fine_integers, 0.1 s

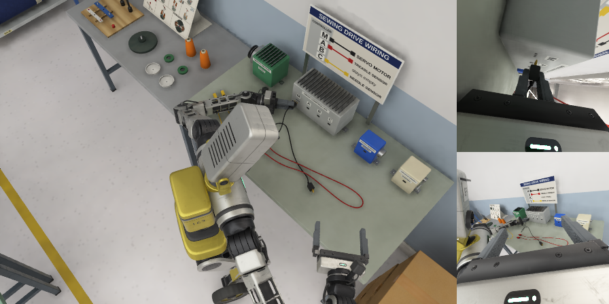R 296 -309 438, 44 89 -14, 89 -45 -6, 110. L 462 367 63, 87 -50 1, -1 0 100, 17. Base. Camera -35 -541 1451, 10 48 -87, 95 -29 -5
29642,-30897,43775,-16832,-9810,-14043,11000,46209,36729,6314,14035,8162,8206,1721,0,0,0

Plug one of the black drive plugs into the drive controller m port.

29644,-30893,43776,-16831,-9810,-14043,11000,46655,36930,6035,14038,8158,8213,34,-1,-1,-4
